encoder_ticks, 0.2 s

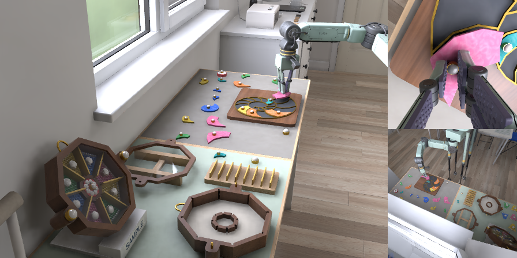R joints 67 97 -84 104 -81 94 -96, 702 -128 65, 0 0 -100, 72 69 -1, 13. Torso joints 571. Base. Camera 294 1614 756, 39 -80 -45, -90 -43 0
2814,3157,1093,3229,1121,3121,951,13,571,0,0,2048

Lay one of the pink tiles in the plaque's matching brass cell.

2814,3156,1093,3229,1122,3121,946,0,571,0,0,2048
